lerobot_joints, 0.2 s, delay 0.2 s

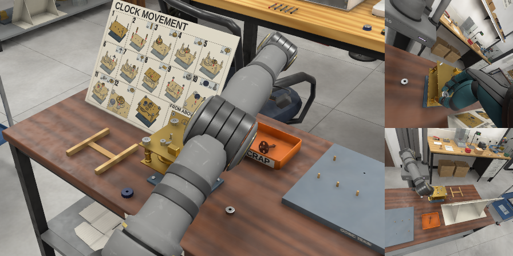R joints 1 57 27 45 8 103 -123, 504 152 119, 0 0 -100, -79 61 0, 11, tips 13 26 104, 20 49 105, 5 51 105. Torso joints 531. Base. Camera -143 -296 702, 63 52 -57, 63 -78 -1
{"j1.pos": 0.9, "j2.pos": 56.5, "j3.pos": 26.9, "j4.pos": 45.4, "j5.pos": 8.1, "j6.pos": 102.6, "j7.pos": -122.8, "grip.pos": 14, "thumb_x.pos": 12.9, "thumb_y.pos": 26.3, "thumb_z.pos": 104.3, "index_x.pos": 19.9, "index_y.pos": 49.0, "index_z.pos": 105.5, "middle_x.pos": 4.8, "middle_y.pos": 51.2, "middle_z.pos": 105.3, "t1.pos": 530.9, "forward.pos": 0.0, "left.pos": 0.0, "turn_left.pos": 0.0}

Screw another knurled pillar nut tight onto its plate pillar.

{"j1.pos": 10.1, "j2.pos": 41.0, "j3.pos": 26.1, "j4.pos": 72.0, "j5.pos": 20.1, "j6.pos": 76.2, "j7.pos": -103.9, "grip.pos": 0, "thumb_x.pos": 13.9, "thumb_y.pos": 34.1, "thumb_z.pos": 102.4, "index_x.pos": 19.2, "index_y.pos": 44.6, "index_z.pos": 104.0, "middle_x.pos": 4.6, "middle_y.pos": 46.4, "middle_z.pos": 103.4, "t1.pos": 530.9, "forward.pos": 0.0, "left.pos": -0.1, "turn_left.pos": 0.0}
